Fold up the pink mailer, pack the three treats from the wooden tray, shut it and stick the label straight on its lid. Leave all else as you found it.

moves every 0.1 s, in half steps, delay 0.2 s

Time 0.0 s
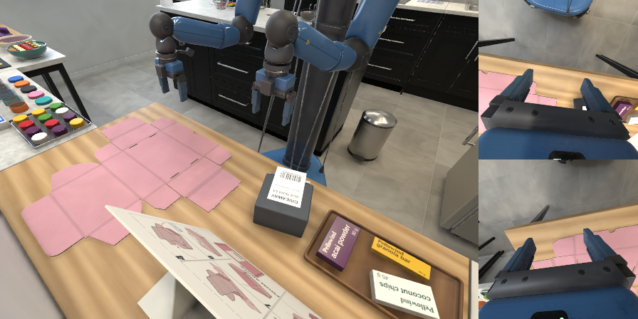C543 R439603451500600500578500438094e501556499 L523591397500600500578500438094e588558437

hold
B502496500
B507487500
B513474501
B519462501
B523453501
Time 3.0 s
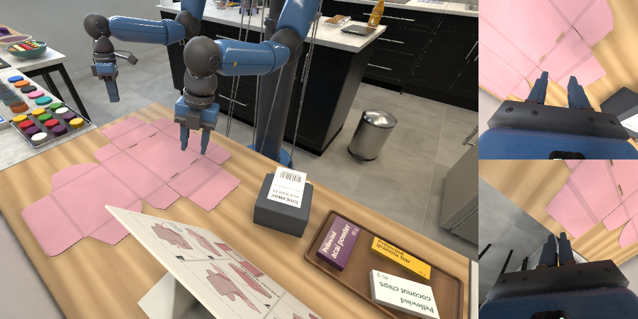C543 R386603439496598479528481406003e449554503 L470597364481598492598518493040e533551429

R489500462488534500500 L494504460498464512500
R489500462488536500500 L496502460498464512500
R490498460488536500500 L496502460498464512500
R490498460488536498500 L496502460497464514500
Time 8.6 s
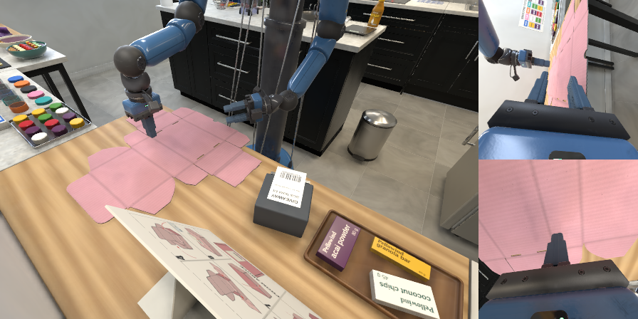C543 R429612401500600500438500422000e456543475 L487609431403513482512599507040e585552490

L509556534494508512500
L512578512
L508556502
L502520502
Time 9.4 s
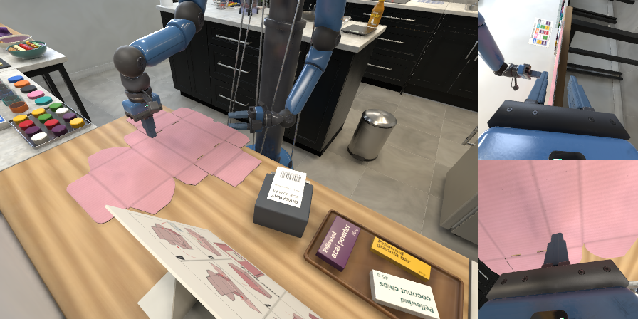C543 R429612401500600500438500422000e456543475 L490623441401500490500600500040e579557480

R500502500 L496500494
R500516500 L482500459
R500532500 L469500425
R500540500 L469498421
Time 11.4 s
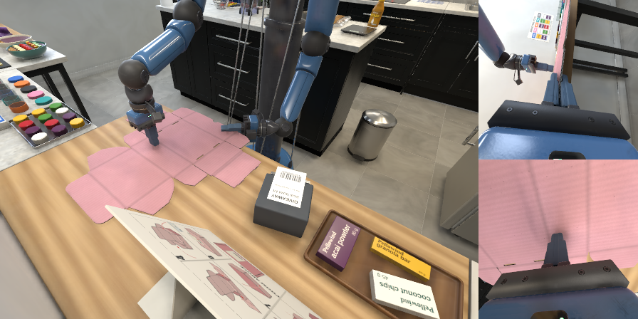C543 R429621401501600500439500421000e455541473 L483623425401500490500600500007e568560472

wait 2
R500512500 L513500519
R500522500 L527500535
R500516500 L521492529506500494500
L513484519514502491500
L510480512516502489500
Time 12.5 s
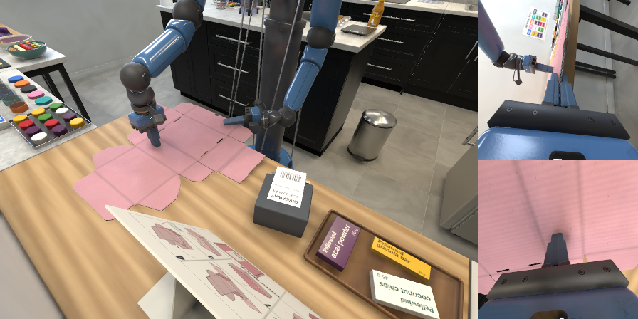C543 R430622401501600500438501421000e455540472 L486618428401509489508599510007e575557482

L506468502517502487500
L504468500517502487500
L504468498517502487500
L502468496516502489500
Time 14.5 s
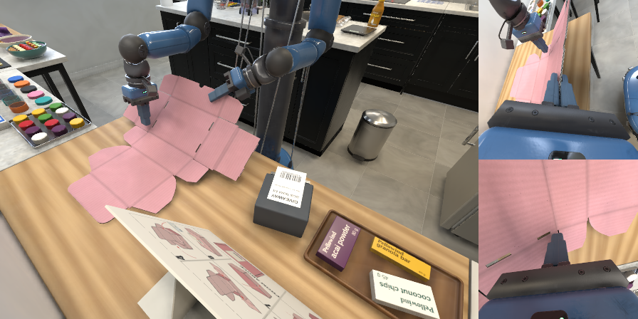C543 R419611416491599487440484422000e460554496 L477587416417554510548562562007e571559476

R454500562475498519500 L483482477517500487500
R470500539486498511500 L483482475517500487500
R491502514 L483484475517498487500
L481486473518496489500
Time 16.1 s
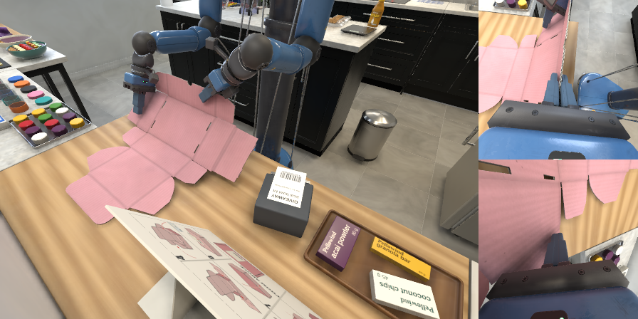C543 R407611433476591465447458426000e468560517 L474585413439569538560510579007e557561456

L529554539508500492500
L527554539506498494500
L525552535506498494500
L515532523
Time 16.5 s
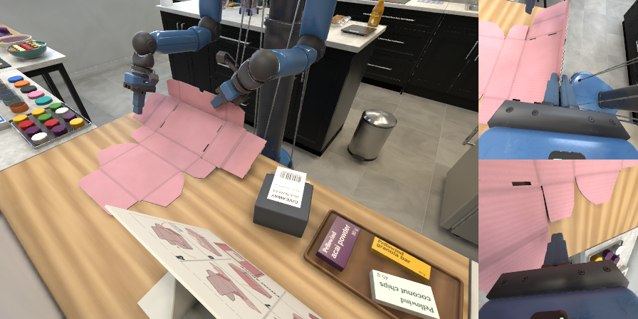C543 R407611432476591466447458426000e468560517 L480595421441569541560504580007e561561462

hold
hold
hold
L511534514500498498500
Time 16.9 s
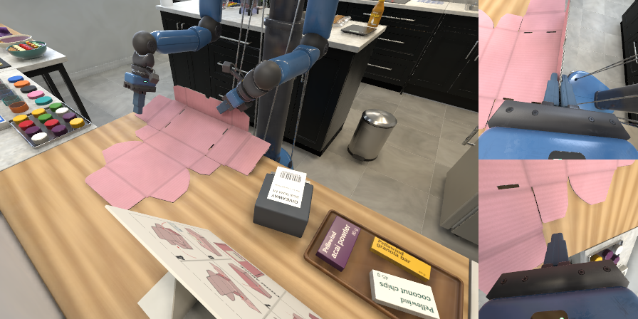C543 R407611432476591466447458426000e468560517 L484602426441569542559501581007e565561466

L519564527
L515552523
L508526510
L502510502
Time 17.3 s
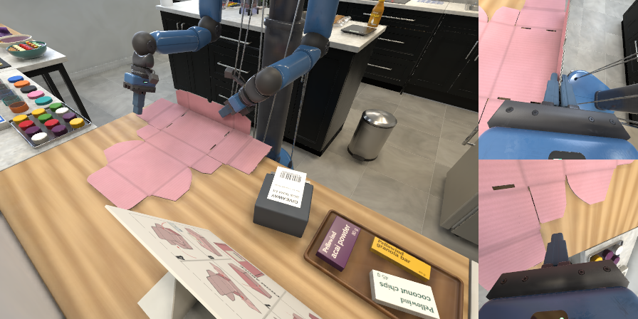C543 R407611432476591466447458426000e468560517 L485609429441569542558501581007e567560469

hold
hold
R494516492512500490500 L500506500
R491530484527500481500 L500510500
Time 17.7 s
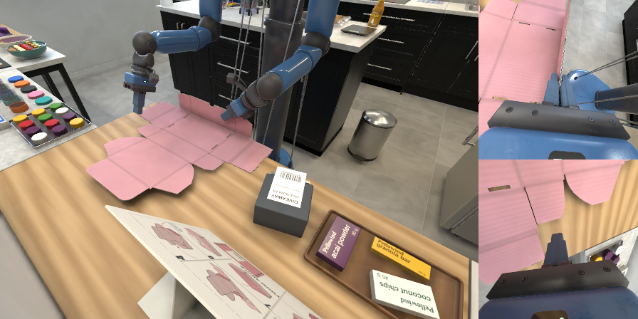C543 R407611432476591466447458426000e468560517 L486612430441569541558501581007e567560470

R489534480533500479500 L500512498
R491534480531500479500 L500512498
R497534484521500485500
R502530488512500492500
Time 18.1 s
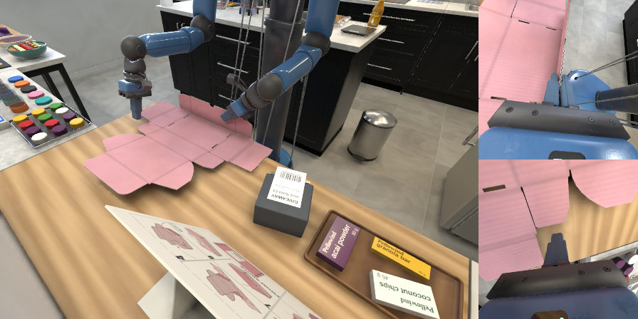C543 R405616430486597480444476421000e460557506 L486612430441569541558501581007e567560470

R510518490
R516504489
R514488491
R510476494
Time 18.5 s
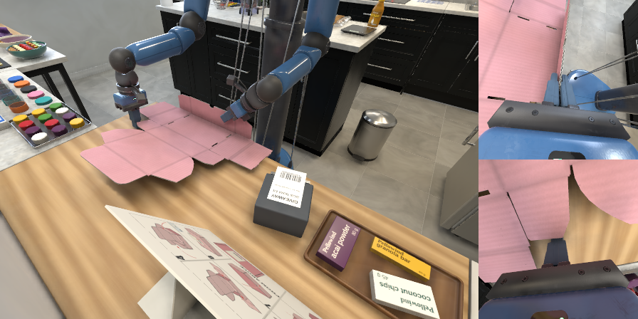C543 R405623427494599492442489419000e455554497 L486613430441569542558501581007e567560469

R510470496
R512468496 L498506500500502498500
R516468495
R520470491 L500504502
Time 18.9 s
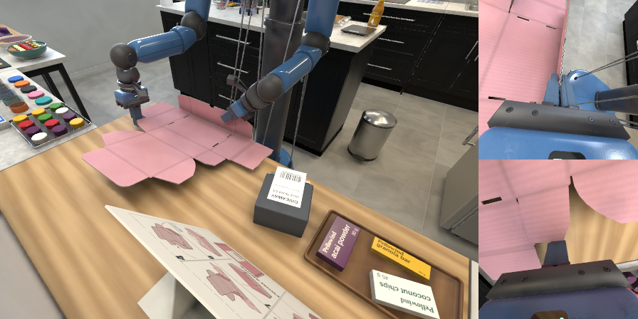C543 R408617426493599491442489419000e456554497 L486613430441569541557500582007e567560470

R529474483 L500498502
R535480475 L500496500
R541484474 L500496500
R543488472
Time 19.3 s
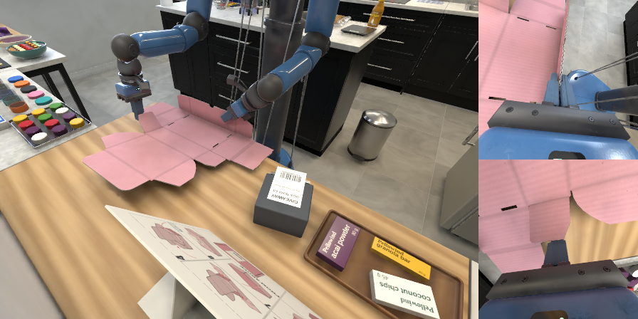C543 R413611423493599491442489419000e458554496 L486612430441569541557500582007e567560470

R543498470
R545510470
R543524468
R541532468
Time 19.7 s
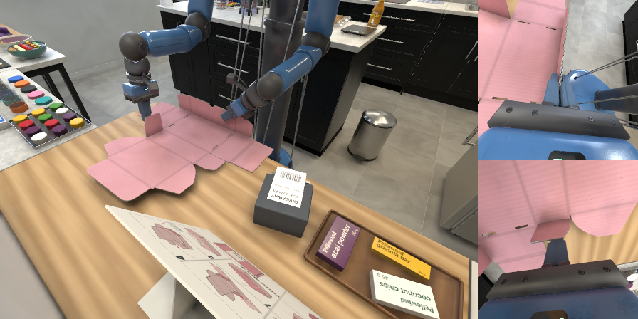C543 R421610417493599491442489419000e460554494 L487612430441570541558500582007e567560470

R539538469
R533538471
R519522483
R506508494
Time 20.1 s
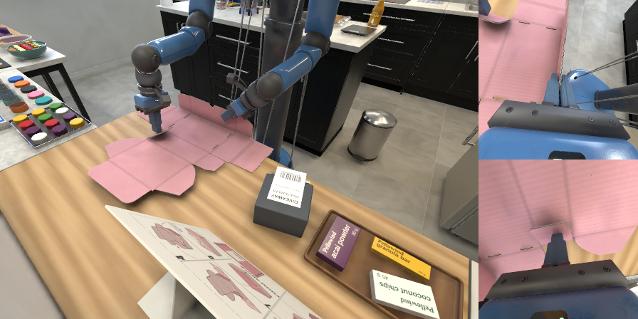C543 R431618409493599492442489419000e462552489 L487612430441570541558500582007e567560470

hold
R500500500
R502496502
R513466519
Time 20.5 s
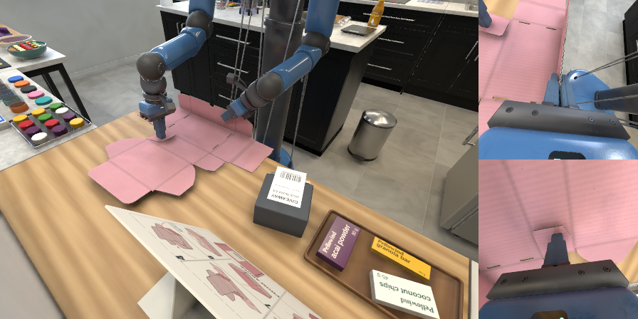C543 R433619408493599491442489419000e462552488 L487612430441570541558500582007e567560470

R527432539
R530430563498500500500
R527444581496500502500
R522456591496500504500
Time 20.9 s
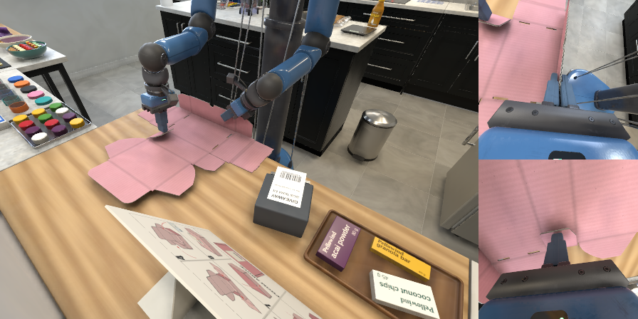C543 R436612412493599491442489419000e464554493 L487612430441570541558500582007e567560470

R522460595496500504500
R520470597496500504500
R516480601
R514490605498500502500
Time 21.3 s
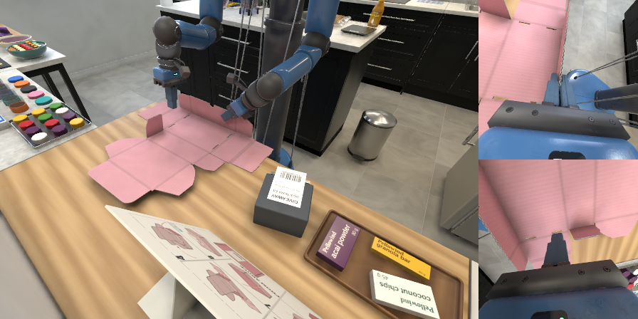C543 R442600433491599486443484420000e473561518 L487612430441570541558500582007e567560470

R514498605496500502500
R512502599496502502500
R513508589498502502500
R512530555500500502500
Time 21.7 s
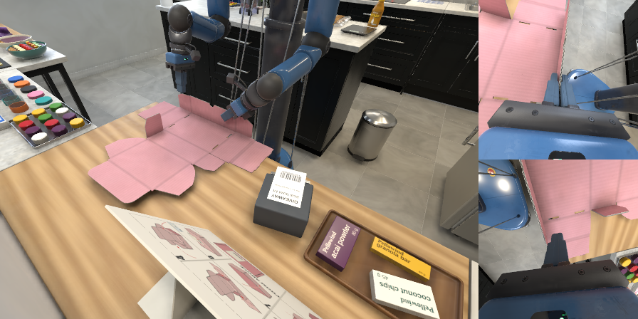C543 R446598456489598483443480420000e481560541 L487612430441570541558500582007e567560470

R509552518
R498552496
R482542489
R465522483
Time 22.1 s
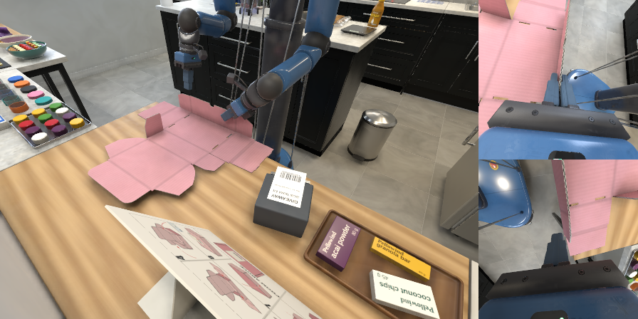C543 R449606466488598483443479420000e484557549 L487612430441570541558501582007e567560470

R453506474
R462500460
R478500449
R498498442
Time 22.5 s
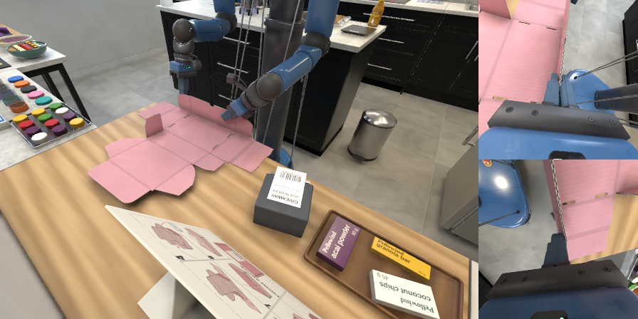C543 R442610462488598483443479420000e484559544 L487612430441570541558500582007e567560470

R516496439
R530494441
R536494447
R547496464
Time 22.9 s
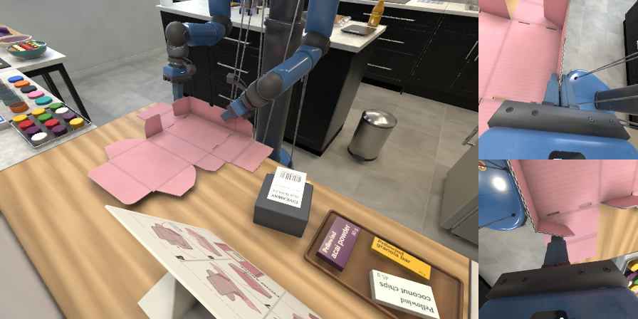C543 R441610450488598483443480420000e478561534 L486612430441570541557500582007e567560470

R557498482
R562498500
R562500508
R540500508
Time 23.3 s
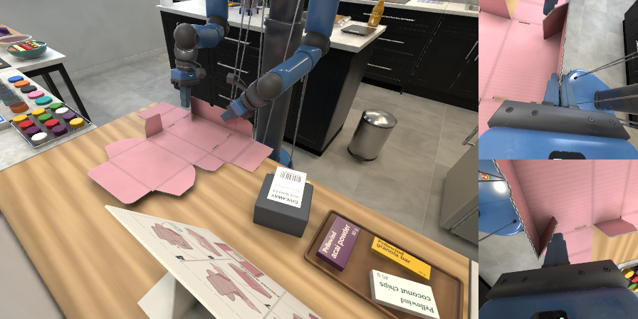C543 R451609442488598483443479420000e476561529 L487612430441570541558500582007e567560470

hold
hold
R500500500
R498496500500500500540
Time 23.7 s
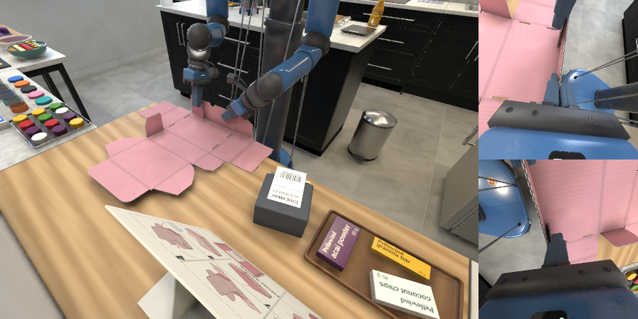C543 R459609443488598483443479421000e476561532 L487612430442570542559500581007e567560470

R490464492500500500540
R477432479502500498540
R449452464504500496540
R420492451504500496540
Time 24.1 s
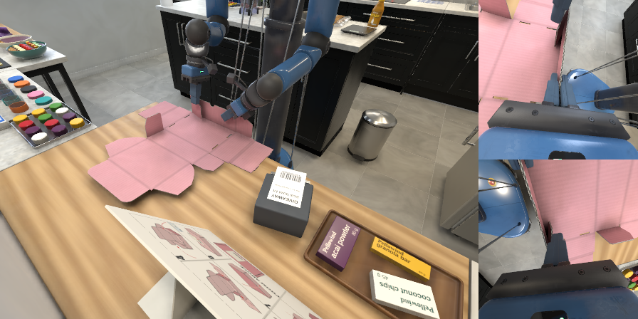C543 R458603442488598483443479421000e476561531 L487612430442570542558500581007e567560470

R404514448506500496540
R404518446506502496540
R412516439504502498540
R425516429502500500500
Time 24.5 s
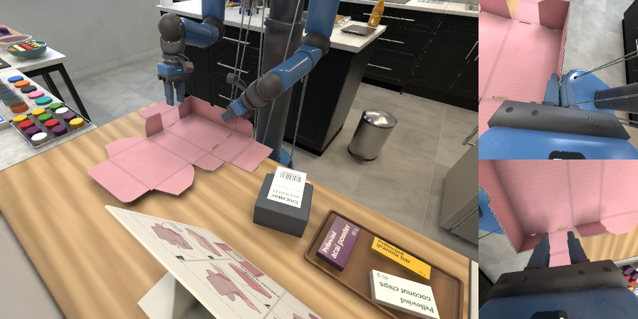C543 R440601432491599487442484420044e472560516 L487612430442570542558500581007e567560470

R443524434
R462530448
R483538471
R498542494500500500500
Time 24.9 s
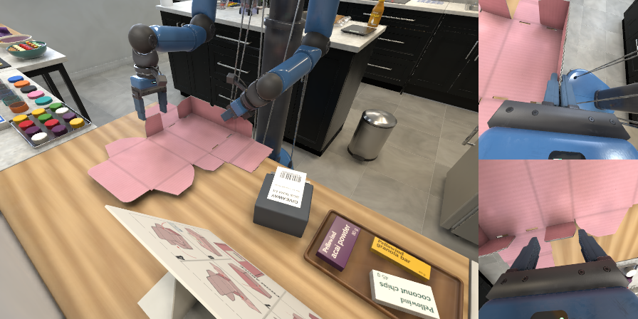C543 R425606419492599489442486420076e463556499 L487612430442570542558500581007e567560470

R510522512
R517494525502500498500
R521480529504500498500
R521480529504500498500
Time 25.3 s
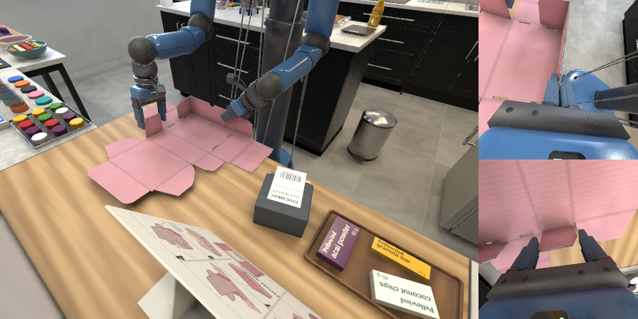C543 R425611419493599489442487420077e462556498 L487612430442570541558500581007e567560470

R523482531504500496500
R523484533506500496500
R525486535506500496500
R527488537506500494500
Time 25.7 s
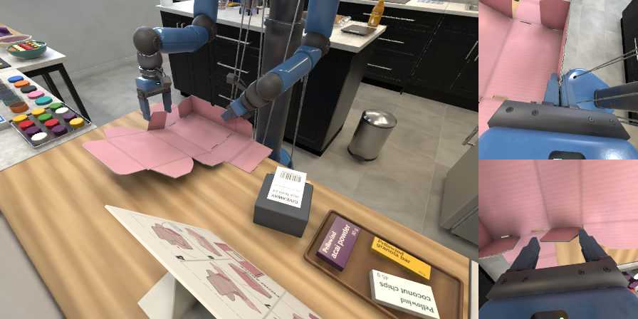C543 R430606425494599492441490420077e465557503 L487612430443570543560500580007e567560469

R527494537508500494500
R527500539510498494500
R526504541510498494500
R528512541510500492500
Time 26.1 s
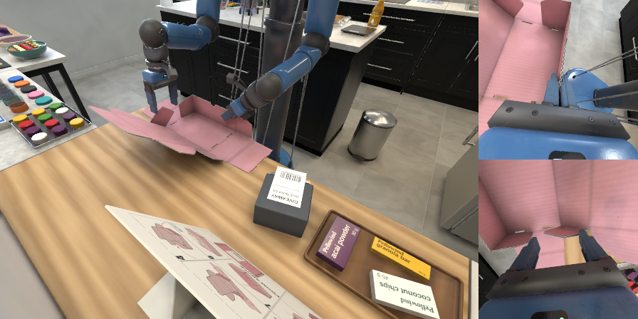C543 R435603432496600494441493419077e467559507 L487612430443570544561500580007e567560469

R525520537510500492500
R521524533
R517530529 L494504496
R513532523
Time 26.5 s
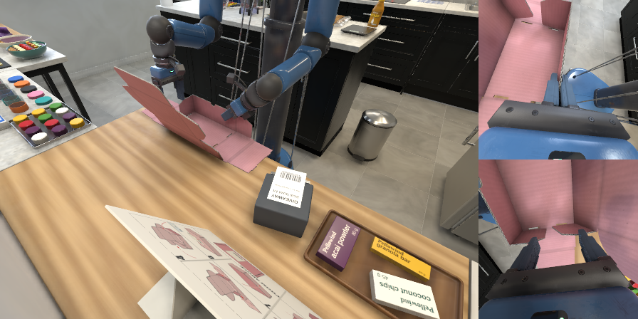C543 R440603438498600496442496419076e470560513 L487612430443570543561500580007e567560469

R505530514
hold
hold
L494504494502494500515
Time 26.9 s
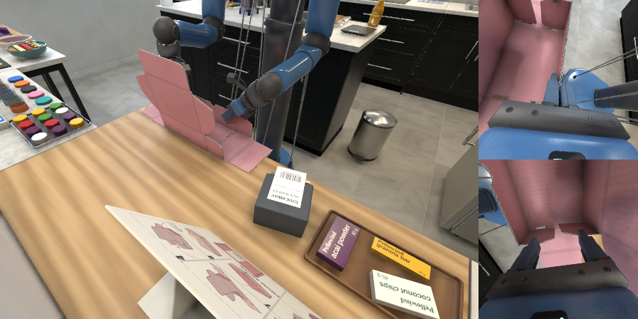C543 R442604441499600496442496419075e471560516 L487612431443570543560501580007e567560469

hold
hold
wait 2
L494500496500496500500
R496524500506502498487 L498496494
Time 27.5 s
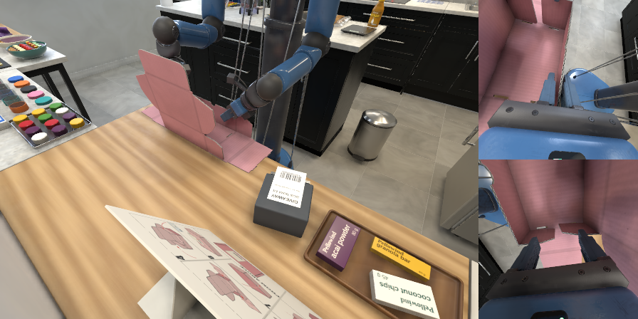C543 R442604442499600497442497419076e471560516 L487612430442570542559500581022e567560469

R498524502 L521470479
R498524504 L545444464
L547446466494506500500
L537464479484516501500
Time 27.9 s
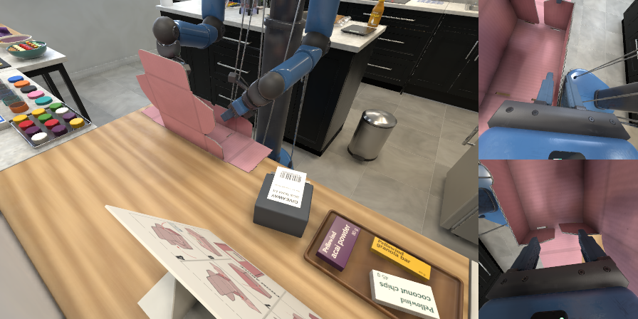C543 R442604442499600497442497419075e471560516 L490607427441570541558501581022e566560470

R496518500 L524480491478522503500
L518490495474524503500
L516494497474526503500
L516494497474526505500
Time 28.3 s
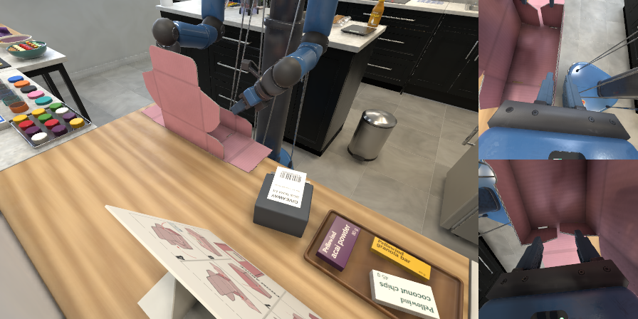C543 R443605442500600499442499419063e471560516 L498600424445574539567512573022e566560472

L516494497472526505500
L516494497472526503500
L516494497474526503500
L514494497474524503500
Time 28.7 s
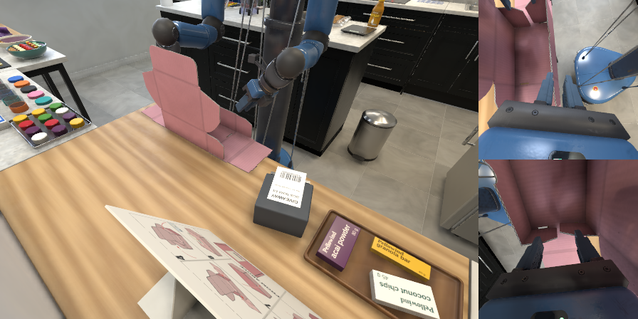C543 R443605442500600499442499419063e471560516 L502599423448579534578527557022e567559474

L514494497474524503500
L514494497474526505478
L514494497474524505500
L516500497474522503500
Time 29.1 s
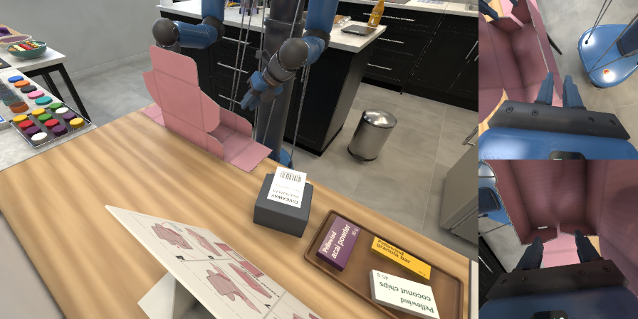C543 R443605442500600499442499419063e471560516 L506597423452583527586539534022e569559478

L514524499484514501500
L512550502
L510562498
L504558492500500500500
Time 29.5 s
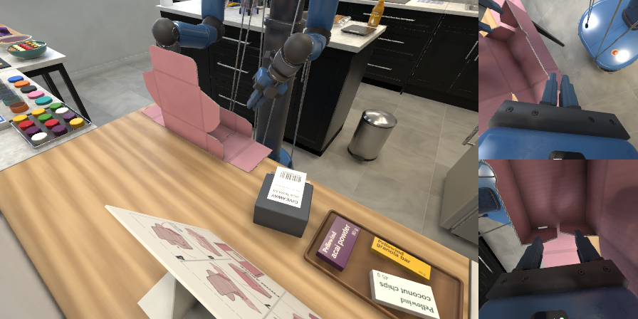C543 R443605442500600499442499419063e471560516 L510598423452586520588546513004e571557483

L487536475
L468512457
L454502452
L448504456
